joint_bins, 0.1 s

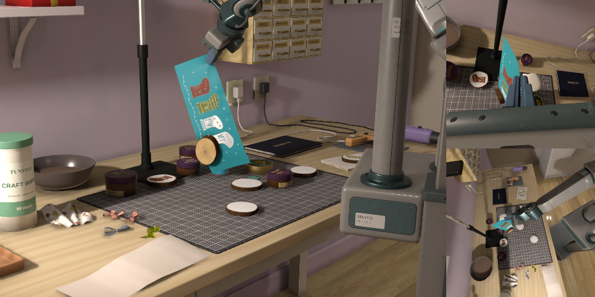R joints -63 31 14 93 114 -26 47, 328 634 334, 48 54 -69, 88 -32 37, 2. Torso joints 550. Camera -1199 56 516, 91 33 -25, 34 -94 1

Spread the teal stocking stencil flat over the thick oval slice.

128 128 128 128 128 128 128 10 128
